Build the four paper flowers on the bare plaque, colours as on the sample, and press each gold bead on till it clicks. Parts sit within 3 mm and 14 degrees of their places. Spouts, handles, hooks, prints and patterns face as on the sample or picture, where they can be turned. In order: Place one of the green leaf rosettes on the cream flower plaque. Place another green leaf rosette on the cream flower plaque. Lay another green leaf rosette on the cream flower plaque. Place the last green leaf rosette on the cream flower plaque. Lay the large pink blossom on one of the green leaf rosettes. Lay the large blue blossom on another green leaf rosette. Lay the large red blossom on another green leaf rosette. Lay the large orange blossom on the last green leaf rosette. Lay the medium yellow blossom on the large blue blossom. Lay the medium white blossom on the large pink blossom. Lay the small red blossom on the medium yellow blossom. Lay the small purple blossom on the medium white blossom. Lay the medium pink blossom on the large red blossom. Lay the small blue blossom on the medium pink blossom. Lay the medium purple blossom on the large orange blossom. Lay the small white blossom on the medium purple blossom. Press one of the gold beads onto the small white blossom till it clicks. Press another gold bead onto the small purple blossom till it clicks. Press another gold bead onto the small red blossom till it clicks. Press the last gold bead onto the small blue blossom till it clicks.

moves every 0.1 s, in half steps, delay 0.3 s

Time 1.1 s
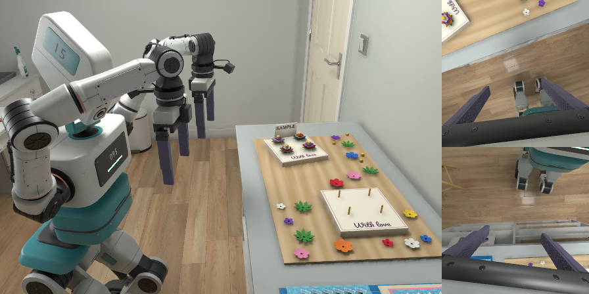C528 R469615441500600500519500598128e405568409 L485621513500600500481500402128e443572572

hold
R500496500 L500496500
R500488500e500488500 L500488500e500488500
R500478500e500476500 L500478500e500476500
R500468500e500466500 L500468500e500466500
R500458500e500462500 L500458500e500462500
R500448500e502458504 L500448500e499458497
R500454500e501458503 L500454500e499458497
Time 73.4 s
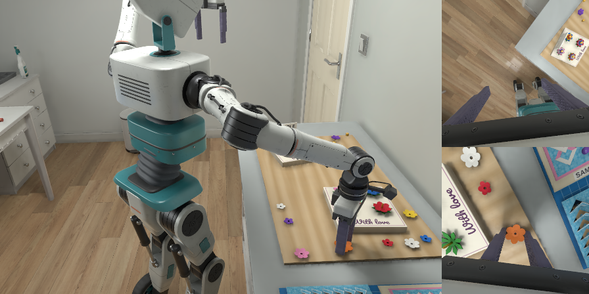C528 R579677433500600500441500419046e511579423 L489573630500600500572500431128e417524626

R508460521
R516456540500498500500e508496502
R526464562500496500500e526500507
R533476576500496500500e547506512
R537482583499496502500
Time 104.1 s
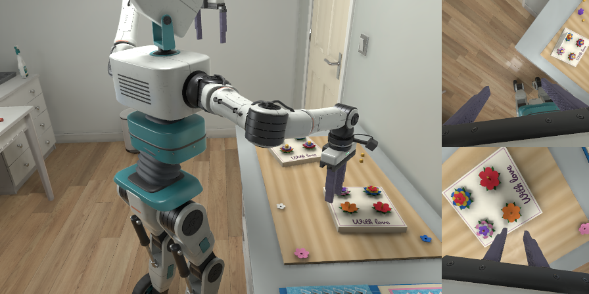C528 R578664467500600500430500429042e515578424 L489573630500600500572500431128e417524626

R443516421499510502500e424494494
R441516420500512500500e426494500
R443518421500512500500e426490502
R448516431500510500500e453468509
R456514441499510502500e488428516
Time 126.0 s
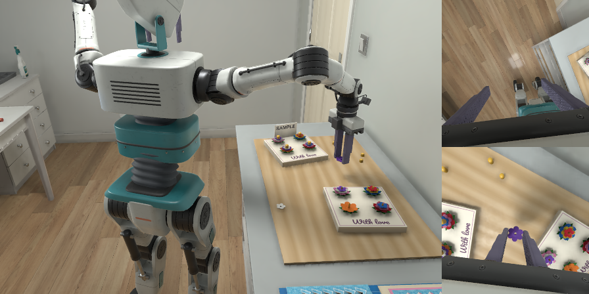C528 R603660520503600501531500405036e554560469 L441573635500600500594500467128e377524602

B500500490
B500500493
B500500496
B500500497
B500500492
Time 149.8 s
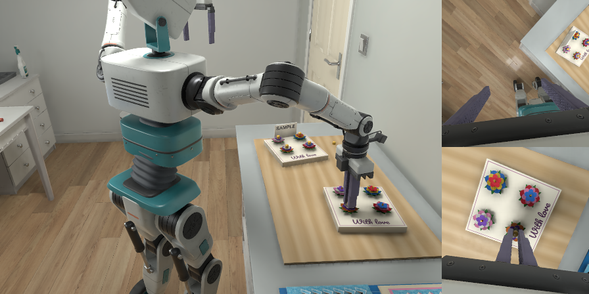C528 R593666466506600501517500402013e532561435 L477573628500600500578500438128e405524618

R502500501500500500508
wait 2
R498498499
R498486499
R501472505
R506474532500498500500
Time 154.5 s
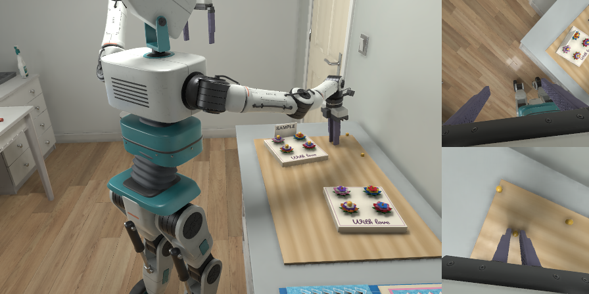C528 R618677588512599503528500404021e562607527 L477573628500600500578500438128e405524618

hold
hold
hold
R499488495
R496476484
R490478459
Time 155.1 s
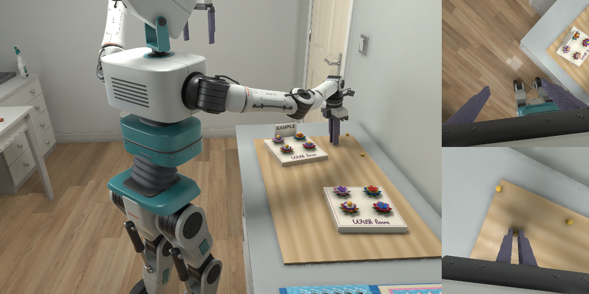C528 R618677587512599503528500404013e562607527 L477573628500600500578500438128e405524618

R482486433
R477488414501500503500
R476488404
R477488399
R475488398
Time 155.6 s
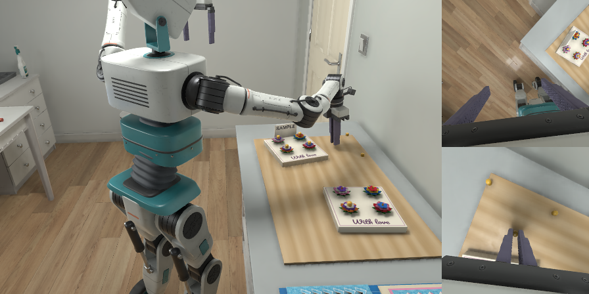C528 R614672574513599504528500404013e567610507 L477573628500600500578500438128e405524618

R475488398
R477488399
R475488401
R475488401
R477488399
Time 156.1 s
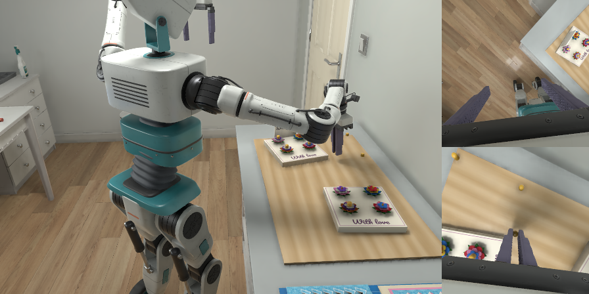C528 R608668546512599504528500404013e566605476 L477573628500600500578500438128e405524618

R477486399
R475488401
R475488401
R477488399
R475488401
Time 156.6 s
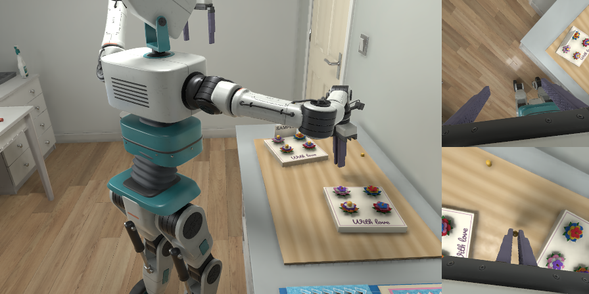C528 R601665518512599503528500404013e556585451 L477573628500600500578500438128e405524618

R478488412e445436467
R483490427e453458474
R488494446
R493496465
R496502484
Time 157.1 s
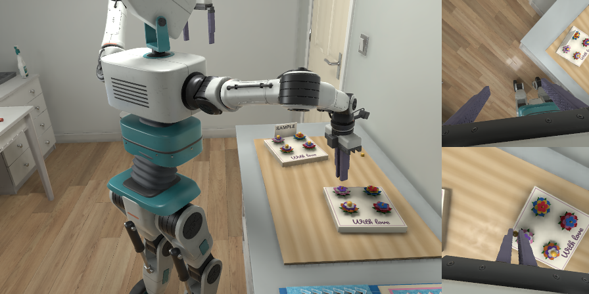C528 R595662493512599504528500404013e540564440 L477573628500600500578500438128e405525618

R499506497
hold
hold
hold
R501506498
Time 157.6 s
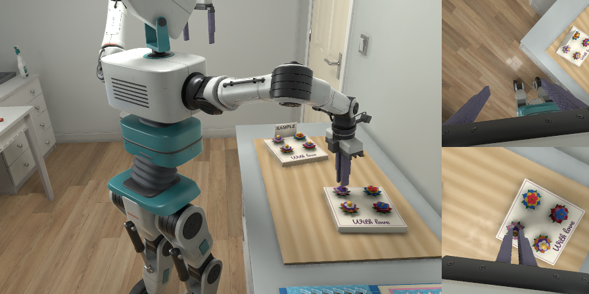C528 R594662488512599503528500404013e538562438 L477573628500600500578500438128e405525618

R503512499
R503514499
R500510500
R500510500
R500512500
R500512500
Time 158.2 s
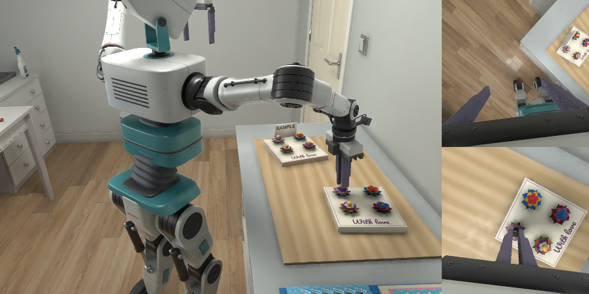C528 R594664488511599503528500404013e539563439 L477573628500600500578500438128e405525618

R502514501
R502518501
R503522499
hold
R503524499
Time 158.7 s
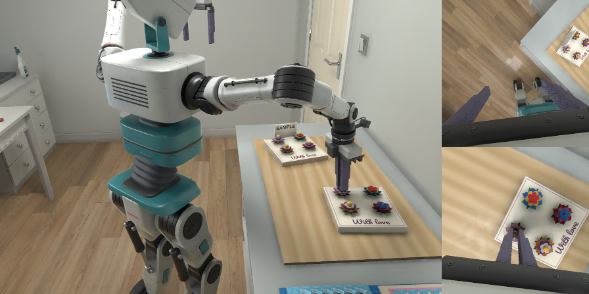C528 R594666488512599503527500404013e540563439 L476573628500600500578500438128e405524618

hold
hold
R501512498
R500502500
R500498500
hold
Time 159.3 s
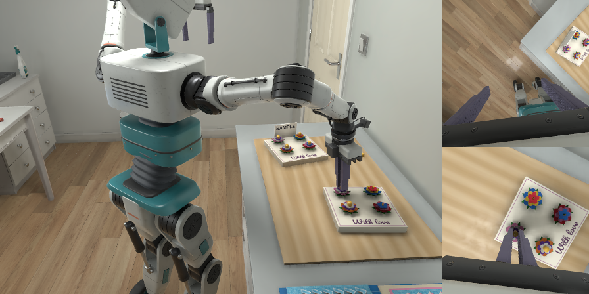C528 R594666488512599503527500404012e539563439 L476573628500600500578500438128e405525618

hold
hold
R500496500
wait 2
R502498501
R502500501500500500510
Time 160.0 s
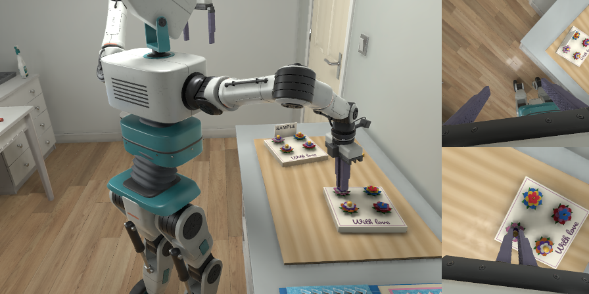C528 R594666488512599503528500404012e539563439 L477573628500600500578500438128e405525618

R500500500500500500508
hold
hold
R500498500
R500486500
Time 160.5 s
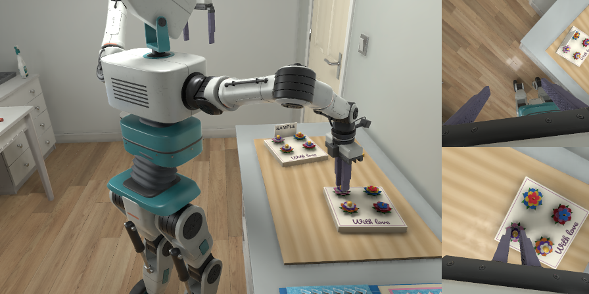C528 R594666488512599503528500404022e539563439 L477573628500600500578500438128e405524618

R501468498
R506448494500506500500
R511436490500512500500
R511446490500512500500
R507466492500510500500
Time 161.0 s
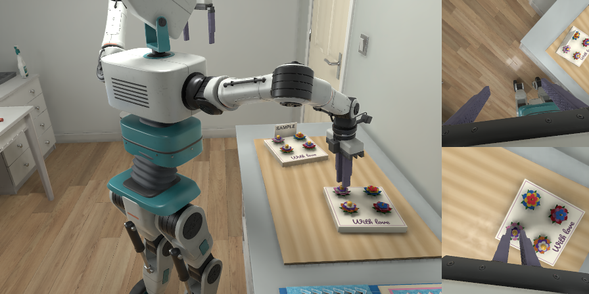C528 R595659488512599503526500403020e537561438 L477573628500600500578500438128e405525618

R502486497
R501496498
hold
hold
B500500501
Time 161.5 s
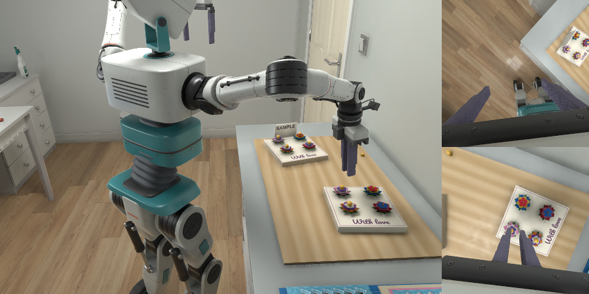C528 R596650486512599502519500402020e535559438 L477573628500600500578500438128e405525618

B500500507
B500500518
B500500531
R500500504 B500500544
L497500501 B500500554
R501500503 L497500501 B500500562
B500500568
